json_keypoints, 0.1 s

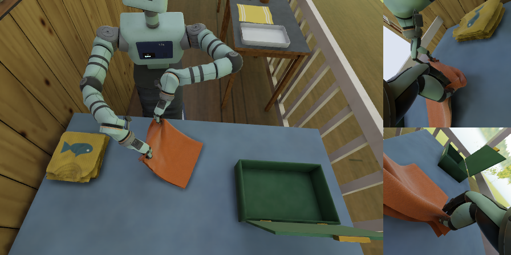R 692 -71 932, 0 0 -100, 53 85 0, 5, tips 12 33 103, 19 49 105, 4 50 105. L 518 2 939, 1 -1 -100, -85 53 -1, 2, tips 14 -35 102, 16 -50 105, 3 -49 104. Base. Camera 1048 45 1697, -52 11 -85, 13 99 5
{"right": {"points": [692.6, -70.6, 1051.6, 685.7, -81.0, 931.6, 698.7, -60.0, 931.6], "thumb": [12.2, 32.5, 103.5], "index": [19.0, 49.4, 105.3], "middle": [4.3, 50.4, 105.3]}, "left": {"points": [516.5, 2.7, 1058.6, 508.7, 7.8, 938.5, 527.1, -3.8, 938.8], "thumb": [13.5, -35.3, 102.5], "index": [16.1, -50.2, 104.8], "middle": [3.4, -48.9, 104.1]}, "base": [0.0, 0.0, 0.000]}

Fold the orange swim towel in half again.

{"right": {"points": [694.5, -67.1, 1072.5, 688.7, -75.6, 952.5, 699.5, -58.7, 952.5], "thumb": [15.5, 52.8, 94.0], "index": [16.3, 34.4, 99.1], "middle": [4.2, 41.4, 101.3]}, "left": {"points": [522.6, 10.2, 1083.7, 514.0, 15.2, 963.7, 530.8, 4.4, 963.7], "thumb": [15.5, -52.7, 94.3], "index": [16.5, -35.3, 98.7], "middle": [4.0, -43.9, 102.1]}}
